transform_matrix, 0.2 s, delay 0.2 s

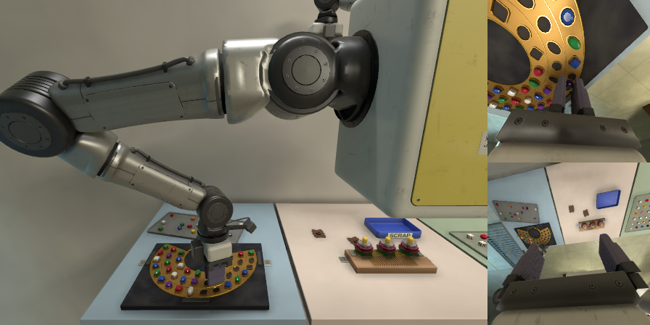R 525 46 569, 0 0 -100, 0 -100 0, 94. L 161 372 56, 1 0 -100, -92 -39 -1, 13. Camera -340 317 456, 97 -2 -25, -2 -100 1
right matrix: 1.000 0.000 0.000 0.525 0.000 -1.000 0.001 0.046 0.000 -0.001 -1.000 0.569; gripper: 0.094
left matrix: 0.392 -0.920 0.007 0.161 -0.920 -0.393 -0.002 0.372 0.004 -0.005 -1.000 0.056; gripper: 0.013

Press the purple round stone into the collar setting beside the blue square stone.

right matrix: 1.000 0.000 0.000 0.525 0.000 -1.000 0.000 0.046 0.000 0.000 -1.000 0.569
left matrix: 0.393 -0.920 0.005 0.156 -0.920 -0.393 -0.001 0.373 0.003 -0.005 -1.000 0.043; gripper: 0.000
